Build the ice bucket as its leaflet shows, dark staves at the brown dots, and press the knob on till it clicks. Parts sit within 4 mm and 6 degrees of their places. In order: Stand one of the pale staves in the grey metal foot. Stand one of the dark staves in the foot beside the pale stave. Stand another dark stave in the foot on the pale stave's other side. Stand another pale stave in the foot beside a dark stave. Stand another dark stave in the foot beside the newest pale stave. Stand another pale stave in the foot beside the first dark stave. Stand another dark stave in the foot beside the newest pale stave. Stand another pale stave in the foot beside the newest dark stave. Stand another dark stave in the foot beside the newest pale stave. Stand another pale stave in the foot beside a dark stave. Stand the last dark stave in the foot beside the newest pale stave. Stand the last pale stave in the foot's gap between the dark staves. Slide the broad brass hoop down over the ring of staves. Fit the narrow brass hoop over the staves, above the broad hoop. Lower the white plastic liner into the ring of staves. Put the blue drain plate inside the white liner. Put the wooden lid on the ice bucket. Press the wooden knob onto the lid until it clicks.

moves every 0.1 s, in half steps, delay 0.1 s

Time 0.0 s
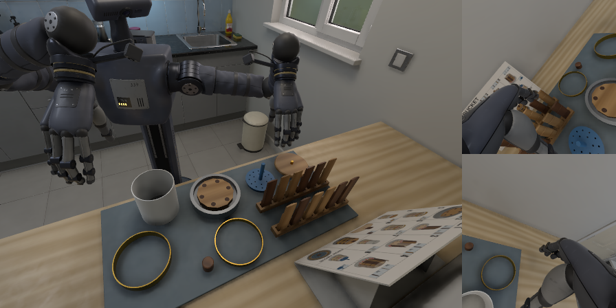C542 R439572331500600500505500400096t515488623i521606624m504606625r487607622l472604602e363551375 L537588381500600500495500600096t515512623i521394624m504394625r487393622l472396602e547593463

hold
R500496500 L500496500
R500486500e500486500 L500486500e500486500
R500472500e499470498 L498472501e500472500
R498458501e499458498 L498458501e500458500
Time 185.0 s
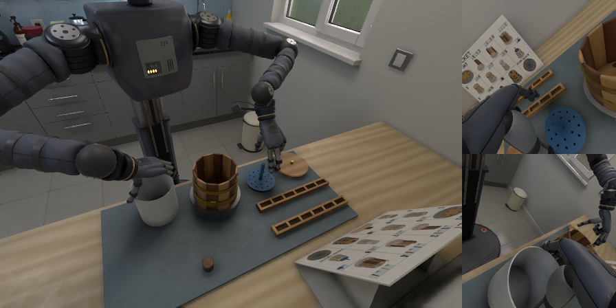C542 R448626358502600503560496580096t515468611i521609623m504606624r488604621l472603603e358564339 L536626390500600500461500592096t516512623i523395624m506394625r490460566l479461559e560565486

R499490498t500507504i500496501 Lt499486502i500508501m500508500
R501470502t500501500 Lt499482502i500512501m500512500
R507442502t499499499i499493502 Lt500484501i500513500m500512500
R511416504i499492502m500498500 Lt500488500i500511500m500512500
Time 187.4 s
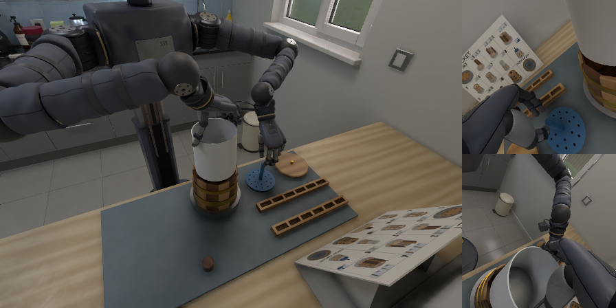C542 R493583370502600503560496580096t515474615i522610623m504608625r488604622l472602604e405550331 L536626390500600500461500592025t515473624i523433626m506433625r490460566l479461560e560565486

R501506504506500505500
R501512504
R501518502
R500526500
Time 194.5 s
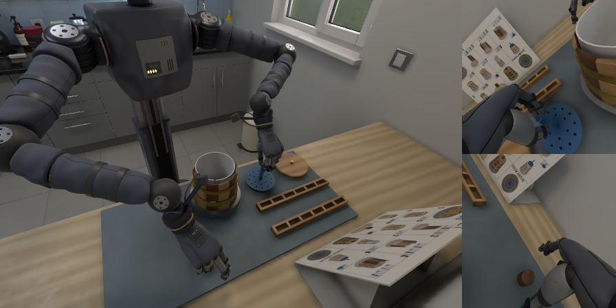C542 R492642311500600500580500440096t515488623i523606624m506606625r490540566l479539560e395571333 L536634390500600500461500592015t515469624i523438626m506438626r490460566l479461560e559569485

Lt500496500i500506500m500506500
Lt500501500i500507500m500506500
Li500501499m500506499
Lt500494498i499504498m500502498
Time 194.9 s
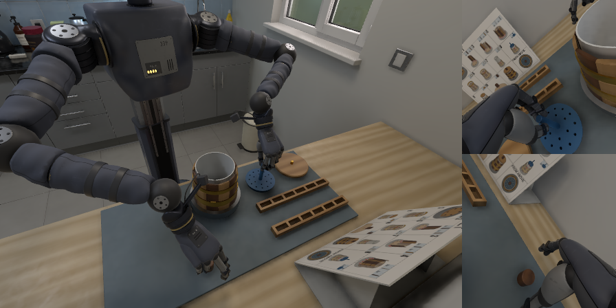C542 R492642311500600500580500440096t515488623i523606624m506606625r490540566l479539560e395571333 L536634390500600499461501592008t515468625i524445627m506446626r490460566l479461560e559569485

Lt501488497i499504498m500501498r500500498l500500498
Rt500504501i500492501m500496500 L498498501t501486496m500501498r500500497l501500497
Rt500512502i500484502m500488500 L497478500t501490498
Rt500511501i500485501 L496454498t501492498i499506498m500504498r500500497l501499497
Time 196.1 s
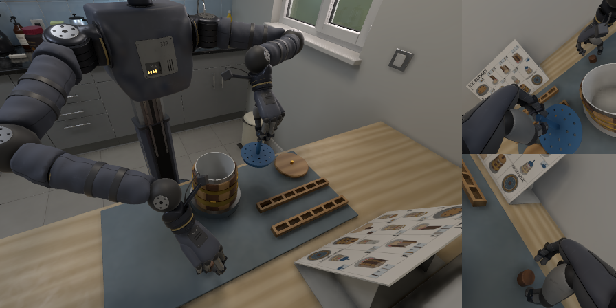C542 R492642311500600500580500440050t515515625i523579626m506580626r490540566l479539560e395571333 L528598386500600499461501592005t515465624i524444626m506445625r491459558l479459552e562555479

Rt500502500m500499500 L424450460
L413472456
L407490455r500499499
Rl500500501e499500498 L407506455e463494400
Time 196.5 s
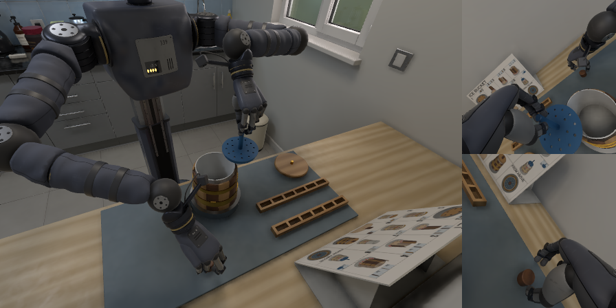C542 R492642311500600500580500440046t515517625i523577626m506577625r490540566l479539559e395571333 L510586377500600500461500592005t515465624i524444626m506445625r490459557l478458551e559548460

Rr500500501 L422516462e465500419
L440520471e469508438
L465518484e481508466
L486512495
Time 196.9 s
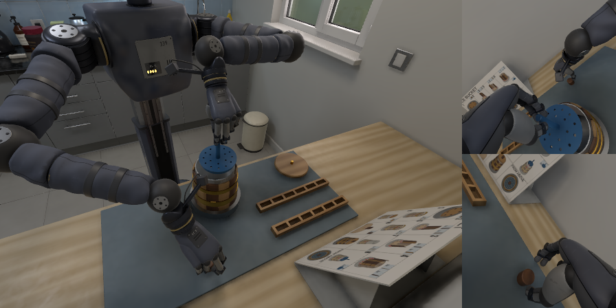C542 R492642311500600500580500440046t516517625i523577626m506577626r490540566l479539560e395571333 L495590370500600500461500592005t515465624i524444626m506445625r490458556l478458551e551548442

hold
hold
hold
hold
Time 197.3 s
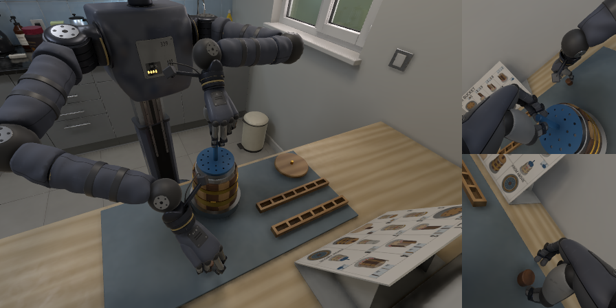C542 R492642311500600500580500440046t516517625i523577626m506577626r490540566l479539560e395571333 L494591369500600500461501592005t515465624i524444626m506445625r490458556l478458551e550549440

L498504501497500500500
L498508501493500501500
L500514503493500501500
L500518503
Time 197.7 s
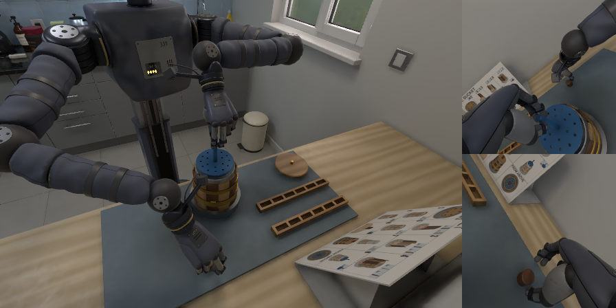C542 R492642311500600500580500440046t516517625i523577626m506577626r490540566l479539560e395571333 L494592369500600496461503592005t515465624i524444626m506445625r490458556l478458551e550550441

L500522500
L500522500
L500524500
L500528500
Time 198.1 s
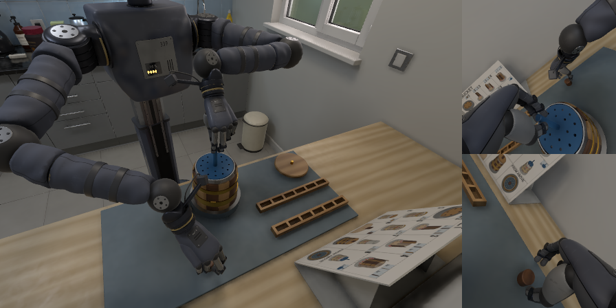C542 R492642311500600500580500440046t516517625i523577626m506577626r490540566l479539560e395571333 L494597370500600496461504592005t515465624i524444626m506445625r490458556l478458551e551553442

L501540502
L501552502
L500562500t502490497i498508497r500499499e496530501
L500564500e497528502
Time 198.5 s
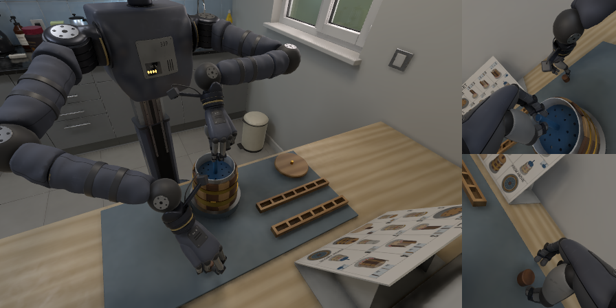C542 R492642311500600500580500440046t516517625i523577626m506577626r490540566l479539560e395571333 L494607370500600496461504592005t515465624i524444626m506445625r490458556l478458551e551558442

L498566501
L498566501
L500558500
L501544502
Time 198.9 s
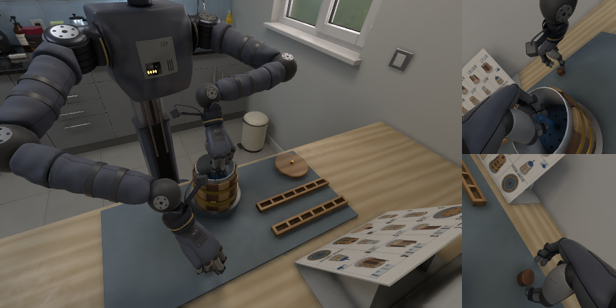C542 R492642311500600500580500440046t516517625i523577626m506577626r490540567l479539560e395571333 L494621369500600496461504592005t516465624i524445626m506446625r490457556l478458551e550566443

L500524500
L500508500
hold
R500500500500502500500
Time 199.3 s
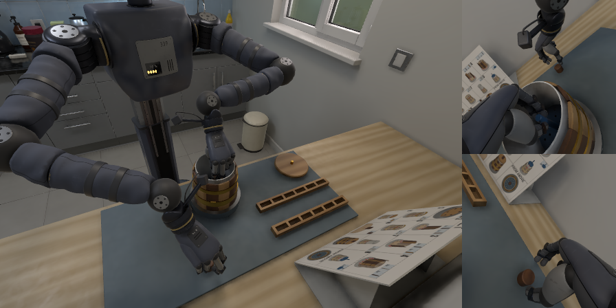C542 R492642311500600500580500440046t516517625i523577626m506577626r490540566l479539560e395571333 L494625369500600495461504592005t516465624i524445626m506446625r490457556l478458551e549569443

hold
hold
L500500500
hold
hold
hold
L500500500
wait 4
Lt501495499i499504499m500502499
Lt500501500i500499500m500499500
Lt500502500i500498500m500498500
Lt500503500i500497500m500497500
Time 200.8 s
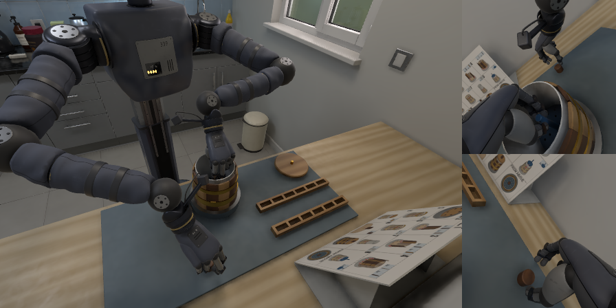C542 R492642311500600500579500439046t516517625i523577626m506577626r490540566l479539560e395571333 L494625369500600496461504592006t516466624i524444626m506445625r490457556l478458551e549569443

Lt500503500i500496500m500496500
Lt500505500i500492500m500491500r500502502l500501502
Lt500503500i500494500m500493500r500501503l501503503
Lt500501500i499496500r500502507l500502505
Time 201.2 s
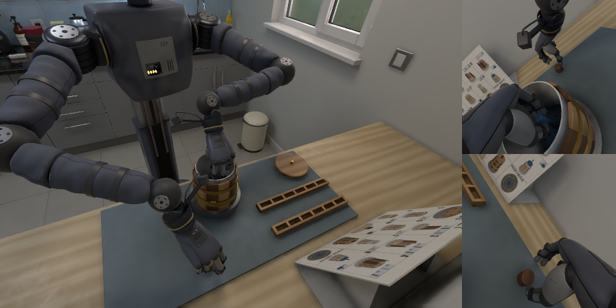C542 R492642311500600500579500439046t516517625i523577626m506577626r490540566l479539560e395571333 L494625369500600496461504592015t515470624i524439626m506440625r490458556l478459552e549569443

hold
Lr500501503l500500502
L500484500r500500502l501500502
L498462501r500500502
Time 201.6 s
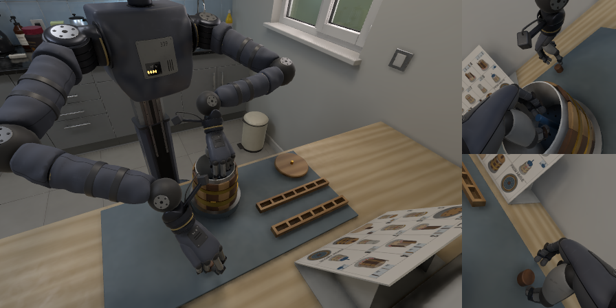C542 R492642311500600500579500439046t516517625i523577626m506577626r490540566l479539560e395571333 L494625369500600496461504592020t515471624i524435626m506436625r490460562l478461556e549569443

L498440501
L500430503r500500502l500500502
L505436504r500500502e507460499
L512456506t500501500m500499500
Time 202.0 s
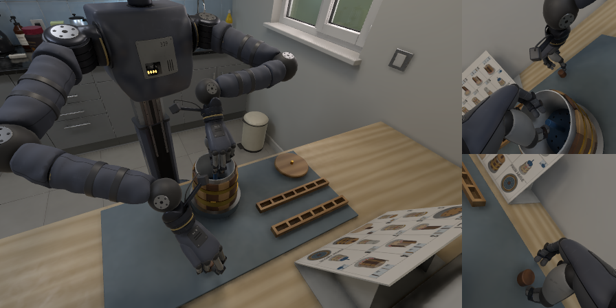C542 R492642311500600500579500439046t516517625i523577626m506577626r490540566l479539560e395571333 L494614370500600495461504592020t515471624i523435626m506436625r490460564l479461558e550564443

L529474515i500499499
L552486531m500499500
L577492544i500499500
L594500553e539488609
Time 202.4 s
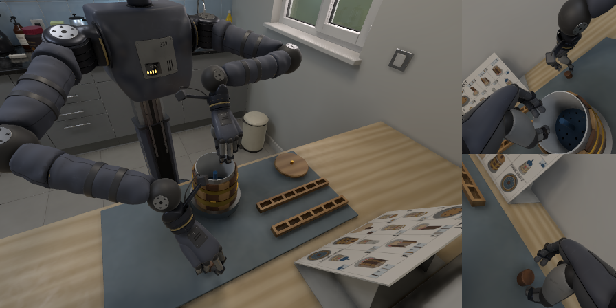C542 R492642311500600500579500439046t516517625i523577626m506577626r490540567l479539560e395571333 L500607373500600496461504592022t515472624i523435625m506435625r490460566l479461559e554559449

L600512557502500499500e533490618
L600524557e522494617
L594538553503500500500
L592548550
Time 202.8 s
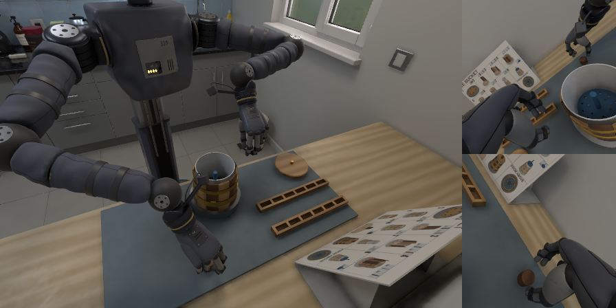C542 R492642311500600500579500439046t516517625i523577626m506577626r490540566l479539560e395571333 L521610385501600496461504592022t515472624i523434625m506435625r490460566l479461559e561557474

L594554549503500500500
L595554551503500500500
L593552552503500500500
L592552550e489494561
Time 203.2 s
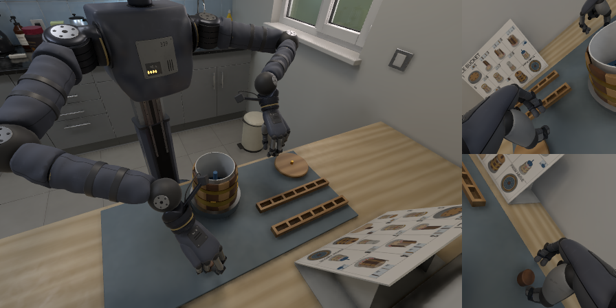C542 R492642311500600500579500439046t516517625i523577626m506577626r490540567l479539560e395571333 L541621396500600498462502592022t515472624i523434625m506435625r490460566l479461559e561559494

L591554549502500499500e490494549
L590554547e489500539
L579550543e492500529
L563544535
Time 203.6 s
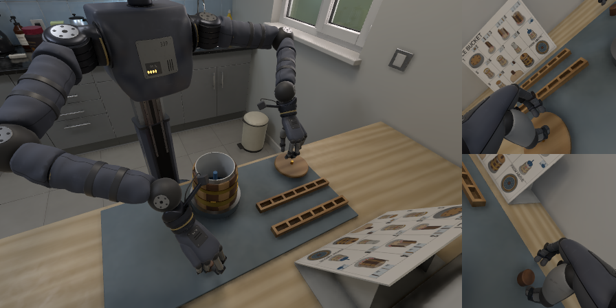C542 R492642311500600500579500439046t516517625i523577626m506577626r490540567l479539560e395571333 L561632406500600500462500592022t515472624i523434625m506435625r490460566l479461559e558558506

L540530522500500500500
L519518511
L505508504
hold
